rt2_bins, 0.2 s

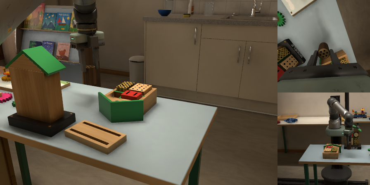R 673 196 132, 0 0 -100, 92 -39 1, 40. Camera -61 -354 376, 84 41 -36, 43 -90 0

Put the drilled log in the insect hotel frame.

0 118 92 138 128 129 101 253
